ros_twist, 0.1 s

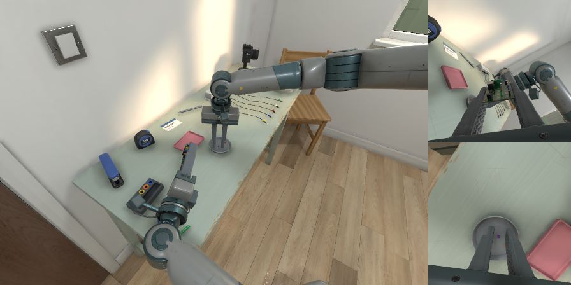R 730 -281 829, 0 0 -100, 87 49 0, 22. L 716 -83 959, 42 -91 0, -31 -14 94, 44. Camera 453 230 1390, 37 -62 -69, -85 -53 3

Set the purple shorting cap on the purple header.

right_twist: {linear: {x: 0.000, y: -0.001, z: -0.005}, angular: {x: -0.06, y: -0.01, z: 0.09}}
right_gripper: {position: 0.010}
left_twist: {linear: {x: 0.000, y: 0.000, z: 0.000}, angular: {x: 0.00, y: 0.00, z: 0.00}}
left_gripper: {position: 0.034}
